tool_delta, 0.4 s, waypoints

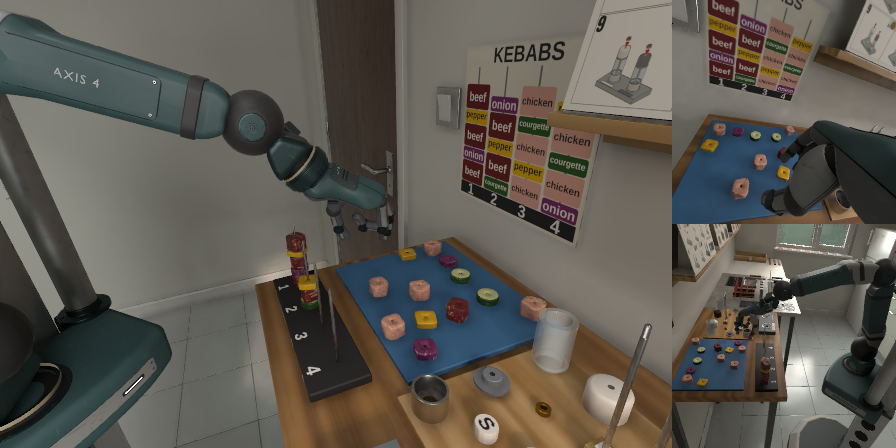R 22 246 496, 7 94 34, 98 1 -22, 28, tips 15 17 124, 15 77 125, 6 44 74. Base. Camera 406, -4 41 91, 100 9 0

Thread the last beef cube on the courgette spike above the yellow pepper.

R466642588496498507500t500500500m500500500 B500500500
